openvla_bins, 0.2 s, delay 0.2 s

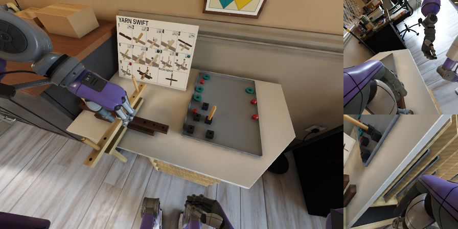R 59 285 389, -93 -21 32, 35 -18 92, 4, tips 15 37 125, 21 56 125, 4 56 125, -12 57 122. L -151 13 342, -1 56 83, -99 -14 8, 24, tips 15 -27 124, 24 -66 126, 6 -67 126, -10 -40 66. Base. Head 7 56. Camera 494, 0 -56 -83

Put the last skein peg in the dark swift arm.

128 128 128 128 128 128 10 128 128 128 128 128 128 128 128 128 128 128 128 163 119 137 128 126 124 63 128 128 128 128 128 128 128 128 128 128 128 128 128 128 128 128 128
